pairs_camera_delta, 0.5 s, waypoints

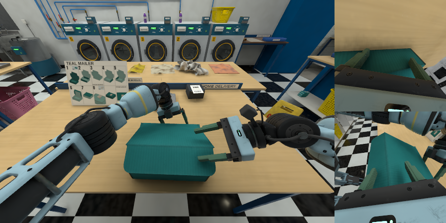R 101 98 342, -88 27 38, 3 -77 64, 78. L 47 75 602, 39 83 41, 91 -28 -30, 110. Base. Head 0 42. Camera 514, 0 -74 -67

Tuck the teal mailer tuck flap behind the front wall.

R: position x=+0 y=+10 z=+8 rotation rx=+2.6 ry=-0.2 rz=+0.1 grip=-1 | L: position x=+0 y=+0 z=+0 rotation rx=-0.1 ry=+0.0 rz=+0.0
